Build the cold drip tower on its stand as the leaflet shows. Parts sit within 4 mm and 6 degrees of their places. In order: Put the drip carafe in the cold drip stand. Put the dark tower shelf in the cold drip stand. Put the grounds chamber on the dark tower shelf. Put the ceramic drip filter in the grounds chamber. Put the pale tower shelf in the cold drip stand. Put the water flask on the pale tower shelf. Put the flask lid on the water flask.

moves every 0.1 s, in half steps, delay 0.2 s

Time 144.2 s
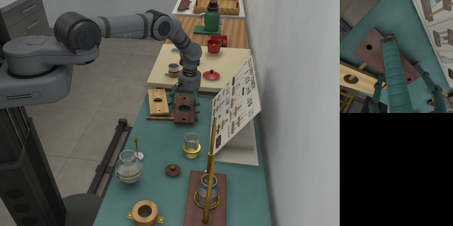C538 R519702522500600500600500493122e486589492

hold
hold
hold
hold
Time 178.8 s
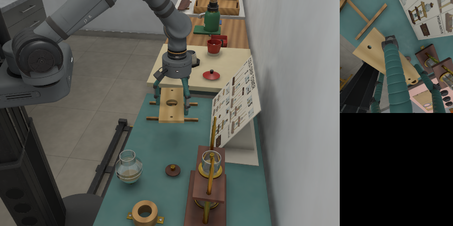C538 R505651461500600500600500496121e466536439

R529440410500508500500
R529440410498506500500
R531442410498506500500
R531444410498506500500
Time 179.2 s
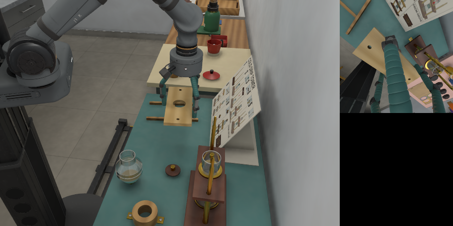C538 R511638441500600501600500490121e464531426

R533448408498506500500
R537454406500506500500
R543462406500506500500
R545472404
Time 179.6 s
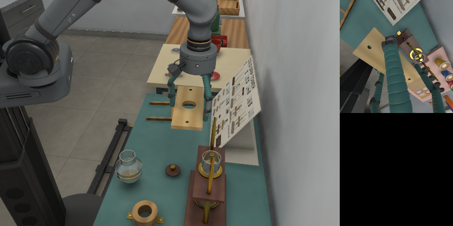C538 R519625418500600501599500485121e465529415

R547490408498502500500
R547506414
R536518438498502498500
R522522464e516530482
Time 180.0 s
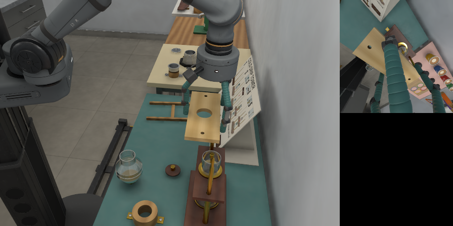C538 R528622401499600501599501483121e473535407

R510514486
hold
hold
hold
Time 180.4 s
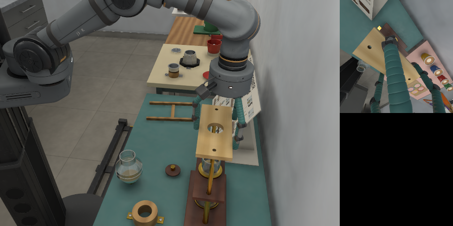C538 R532626394500600500598500483121e476539404

R498508500
R498514500
R498520502
R500526502
